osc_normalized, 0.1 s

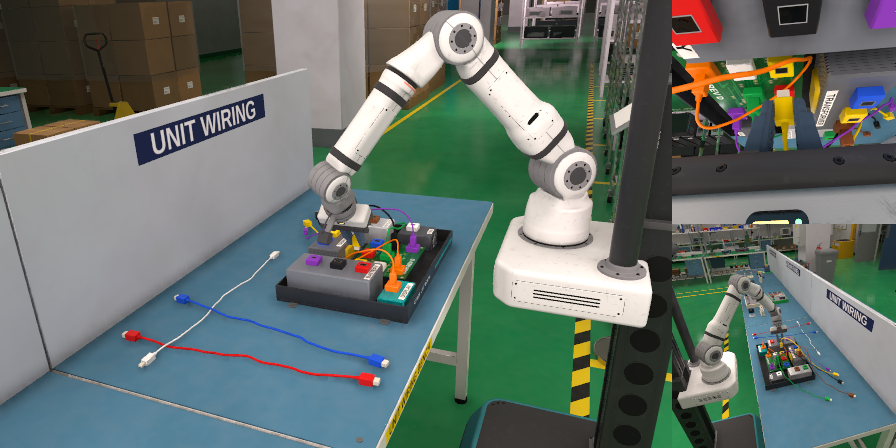R 488 185 111, 0 -59 -81, 100 1 -1, 18. Base. Camera 25 1320 636, 38 -85 -37, -92 -40 -4

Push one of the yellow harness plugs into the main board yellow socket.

[-0.001, -0.008, -0.027, 0.000, 0.000, 0.000, 1.00, 0.000, 0.000, 0.000]
